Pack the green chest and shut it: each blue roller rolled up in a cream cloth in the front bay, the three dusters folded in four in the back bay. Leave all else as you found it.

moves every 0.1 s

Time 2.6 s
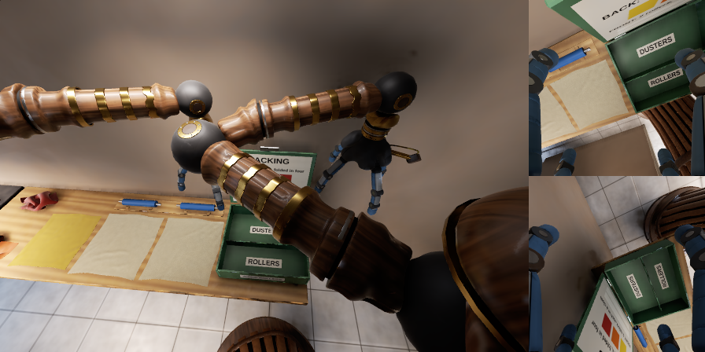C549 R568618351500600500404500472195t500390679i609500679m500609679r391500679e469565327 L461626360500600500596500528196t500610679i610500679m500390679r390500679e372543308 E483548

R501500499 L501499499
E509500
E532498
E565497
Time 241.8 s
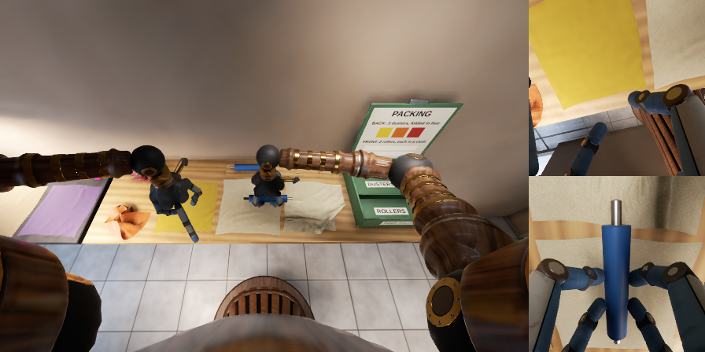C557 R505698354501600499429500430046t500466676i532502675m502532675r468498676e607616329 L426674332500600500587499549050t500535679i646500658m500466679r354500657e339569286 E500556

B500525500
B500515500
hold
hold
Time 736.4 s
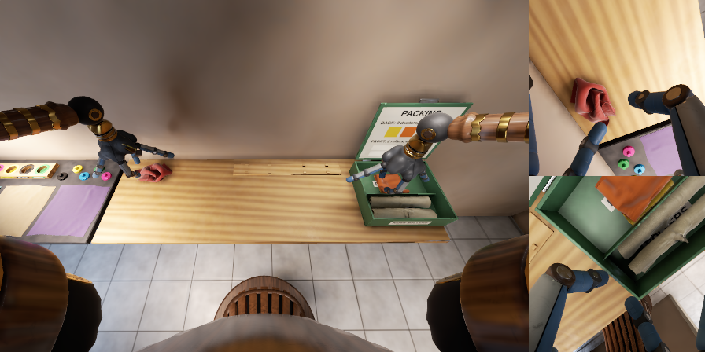C557 R617666354501600500500500400039t500471679i646500657m500530679r354500658e663535280 L371666373500600500534500406050t500535679i645500659m500466679r356500660e336553282 E500556

R459493494
R461493494
R464494495500500501500
R467496496
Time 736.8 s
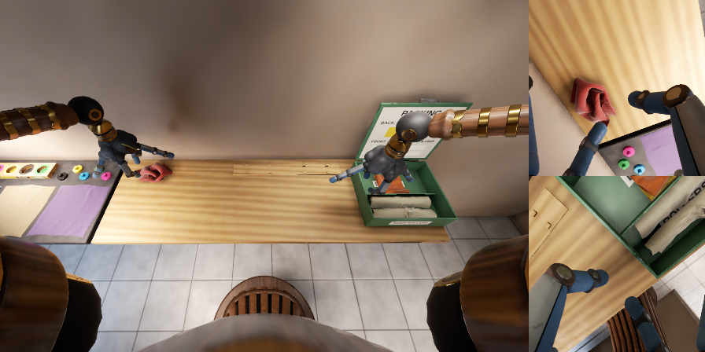C557 R601663352501600500500500400039t500471679i646500657m500530679r354500658e659533288 L371666373500600500534500406050t500535679i645500659m500466679r356500660e336553282 E500556

R472498497
R478498498
R488499498
hold
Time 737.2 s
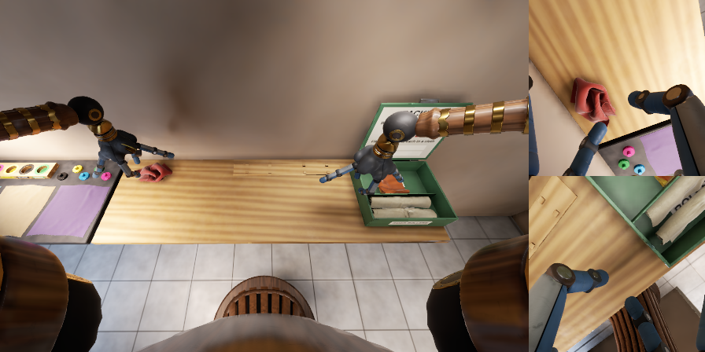C557 R593663351501600500500500400039t500471679i646500657m500530679r354500658e657533293 L371666372500600500534500406050t500535679i645500659m500466679r356500660e336553282 E500556

hold
hold
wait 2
R501500499
hold
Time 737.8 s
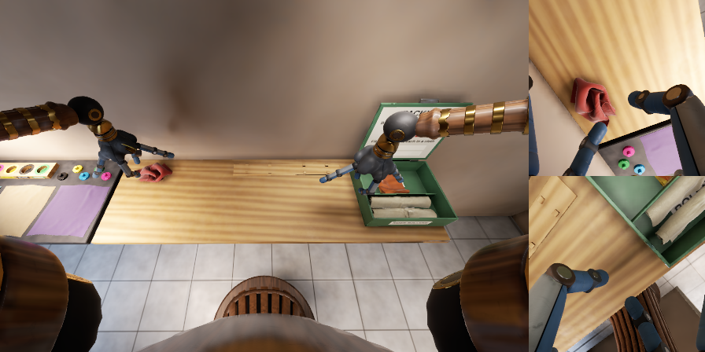C557 R593663351500600500500500400039t500471679i646500657m500530679r354500658e657533293 L371666373500600500534500406050t500535679i645500659m500466679r356500660e336553282 E500556

hold
R501499499
hold
L500500500500499500500t500499500m500501500r498500498
L495505502500496500500r496500497
L489511505500493500500r498500498
